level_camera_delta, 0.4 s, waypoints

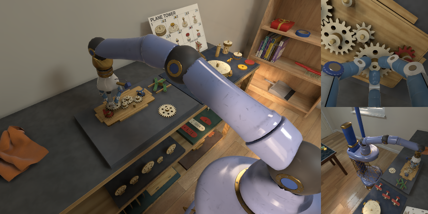R -210 539 571, 0 100 -1, -76 -1 -65, 12, tips 0 -14 146, 13 7 146, -11 7 146. Base. Camera 606, 0 71 71, 100 0 0

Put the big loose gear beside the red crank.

R500507500500500500488t500512494i486489491m514492492 B500500500
